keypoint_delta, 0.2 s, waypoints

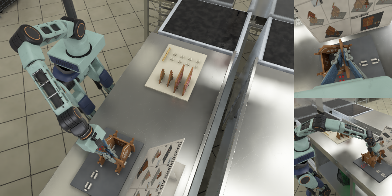R -152 974 366, 46 86 -20, -42 1 -91, 6. Base. Camera 1092, 0 82 57, 100 0 0

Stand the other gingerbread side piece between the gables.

R501520501496501494501501506 B500500500
